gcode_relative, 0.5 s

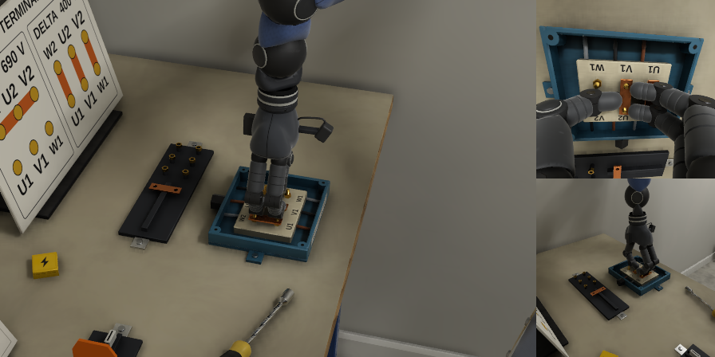R 668 -182 829, -5 9 -99, -43 90 10, 8, tips 0 -16 158, 15 15 160, -15 15 160. Base. Camera -25 680 1718, 50 -62 -60, -77 -64 2

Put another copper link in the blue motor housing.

G91 G1 X7.1 Y4.0 Z6.8 A-5.6 B-2.6 C0.1 S10.8
M100 (thumb) 0.0 -4.9 2.0
M100 (index) 0.0 4.2 1.2
M100 (middle) 0.0 4.4 1.2
